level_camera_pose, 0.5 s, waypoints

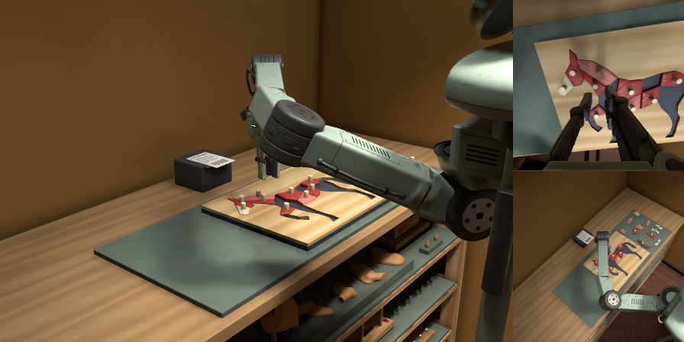R 24 504 1386, 1 100 0, 75 0 67, 21. Base. Camera 617, 0 34 94, 100 0 0
R506626597501600500575500567021 B500500500

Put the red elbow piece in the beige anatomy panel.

R506626597500600500575500567021 B490416499
